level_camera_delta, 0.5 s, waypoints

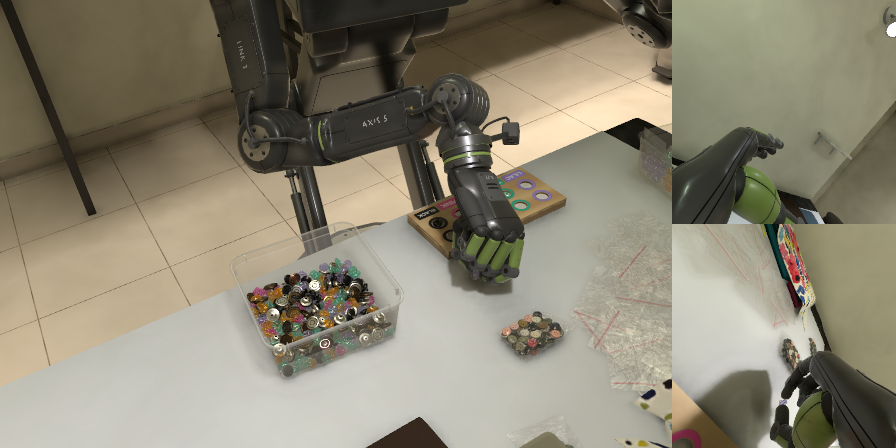R 125 583 598, -33 90 -29, 57 -5 -82, 2, tips 18 34 106, 19 57 108, 6 44 64, -10 42 57, -22 41 52. L 294 212 619, -79 11 -60, -57 22 79, 96, tips 15 12 123, 21 -106 124, 4 -106 125, -13 -107 122, -28 -104 102. Camera 602, -5 62 78, 100 9 0

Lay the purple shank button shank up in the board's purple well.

R503493504527529458498t500503498i501496498m500500500r500499500l501499501 L500500500500500500500
